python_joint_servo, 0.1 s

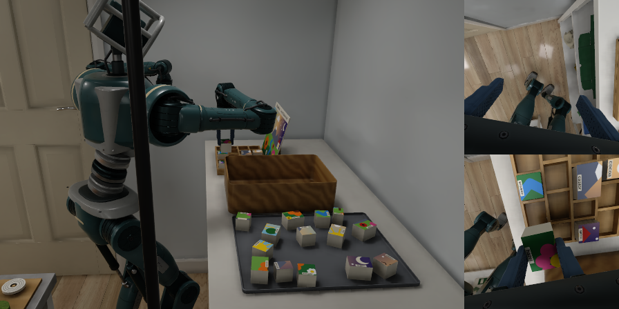R joints 82 24 -80 98 -96 98 19, 443 -58 129, 0 0 -100, 81 -58 0, 41. L joints 101 65 -91 121 -81 95 -99, 379 263 191, 0 0 -100, 42 -91 0, 110. Torso joints 403. Base. Camera -568 -1120 630, 66 67 -35, 71 -70 1
right.servo_j([1.431, 0.417, -1.401, 1.716, -1.680, 1.704, 0.334])
right.gripper.move(0.041)
left.servo_j([1.769, 1.129, -1.588, 2.105, -1.411, 1.665, -1.723])
left.gripper.move(0.110)
torso.move(0.403)
base.move(0.000, 0.000, 0.000)

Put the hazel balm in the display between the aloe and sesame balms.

right.servo_j([1.397, 0.348, -1.430, 1.637, -1.733, 1.657, 0.389])
right.gripper.move(0.039)
